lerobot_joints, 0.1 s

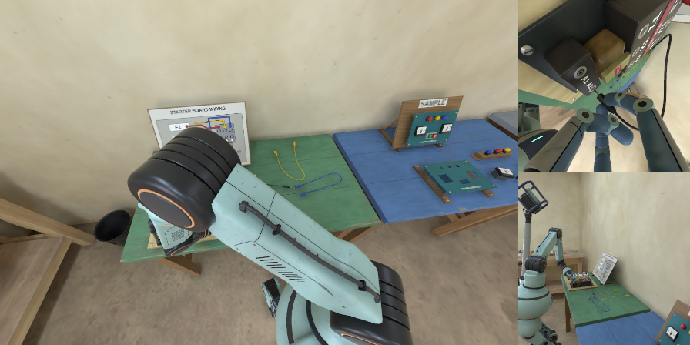R joints -51 44 113 -54 72 161, 322 156 85, 27 -79 -55, 27 -49 83, 17, tips 0 28 102, 11 4 144, -10 2 143. Torso joints 277. Base. Head -20 53. Camera 42 185 718, 56 -20 -80, -34 -94 0
{"j1.pos": -50.6, "j2.pos": 44.1, "j3.pos": 112.7, "j4.pos": -53.6, "j5.pos": 72.0, "j6.pos": 161.5, "grip.pos": 12, "thumb_x.pos": 0.0, "thumb_y.pos": 28.3, "thumb_z.pos": 102.2, "index_x.pos": 10.8, "index_y.pos": 3.6, "index_z.pos": 143.8, "middle_x.pos": -9.6, "middle_y.pos": 1.9, "middle_z.pos": 143.5, "t1.pos": 276.5, "forward.pos": 0.0, "left.pos": 0.0, "turn_left.pos": 0.0, "pan.pos": -19.8, "tilt.pos": 53.1}

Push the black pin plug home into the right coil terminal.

{"j1.pos": -50.3, "j2.pos": 44.5, "j3.pos": 113.1, "j4.pos": -53.9, "j5.pos": 71.8, "j6.pos": 161.9, "grip.pos": 1, "thumb_x.pos": 0.0, "thumb_y.pos": 28.4, "thumb_z.pos": 101.6, "index_x.pos": -1.7, "index_y.pos": 1.7, "index_z.pos": 137.3, "middle_x.pos": 2.0, "middle_y.pos": 1.5, "middle_z.pos": 138.2, "t1.pos": 276.5, "forward.pos": 0.1, "left.pos": 0.0, "turn_left.pos": 0.0, "pan.pos": -19.8, "tilt.pos": 53.1}
